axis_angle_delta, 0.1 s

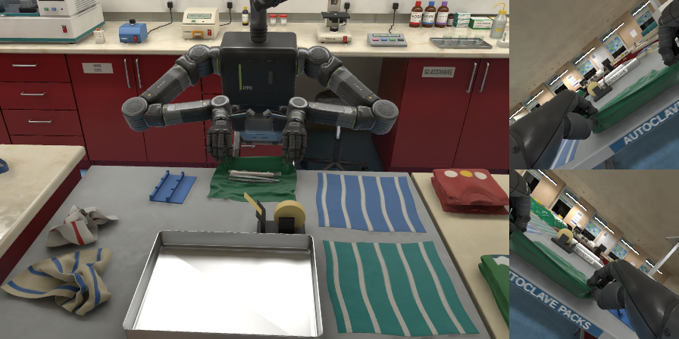R 485 -86 843, 60 6 -80, 79 7 61, 0, tips 15 55 118, 27 50 124, 3 58 127, -12 49 122, -28 51 109. L 484 115 843, 61 -5 -79, -79 6 -61, 0, tips 13 -57 117, 23 -59 127, 2 -54 126, -12 -49 121, -28 -51 109. Base. Camera 1700 85 1520, -86 -5 -51, -6 100 0

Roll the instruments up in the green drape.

right position: 0.7 -0.1 0.4; rotation: -0.13 0.99 0.00 5.7; thumb: 0.5 1.8 -1.2; index: -0.7 -1.3 -0.7; middle: 0.2 -1.3 -0.7; ring: 0.0 0.0 0.0; little: 0.0 0.0 0.0
left position: 0.7 0.1 0.4; rotation: 0.12 0.99 0.00 6.3; thumb: 0.7 -1.6 -1.1; index: -0.3 2.4 -1.1; middle: 0.2 1.0 -0.5; ring: 0.0 0.0 0.0; little: 0.0 0.0 0.0
base: 0.0 0.0 0.0
